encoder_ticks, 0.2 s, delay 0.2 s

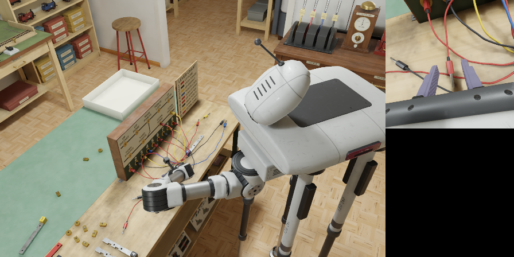R joints -2 102 123 136 159 63 -109, 496 -383 860, 41 -58 -70, -81 -59 1, 44. Torso joints 675. Base. Camera 716 709 2157, -26 -71 -66, -93 37 -3
2029,3211,3449,3600,3856,2762,804,44,675,0,0,2048

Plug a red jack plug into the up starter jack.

2030,3210,3450,3595,3856,2759,805,23,676,0,0,2048
